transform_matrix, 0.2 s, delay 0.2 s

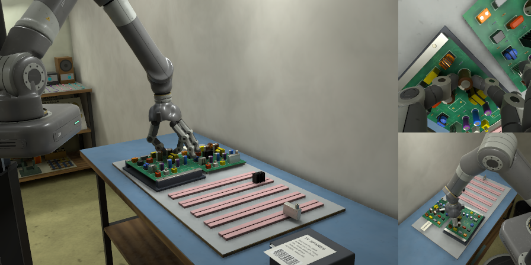R 388 341 872, 5 1 -100, 98 -17 5, 17, tips 0 -20 173, 30 96 176, 0 20 176, -30 95 176. Base. Camera 580 -984 1301, -6 96 -27, 100 5 -3
matrix: 0.171 0.984 0.051 0.388 0.985 -0.171 0.005 0.341 0.014 0.049 -0.999 0.872; gripper: 0.017; thumb: 0.000 -0.020 0.173; index: 0.030 0.096 0.176; middle: 0.000 0.020 0.176; ring: -0.030 0.095 0.176
base: 0.000 0.000 0.000

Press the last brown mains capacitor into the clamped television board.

matrix: 0.171 0.984 0.045 0.389 0.985 -0.171 -0.002 0.341 0.006 0.045 -0.999 0.873; gripper: 0.003; thumb: 0.000 -0.010 0.170; index: 0.030 0.095 0.176; middle: 0.000 0.000 0.169; ring: -0.030 0.094 0.176
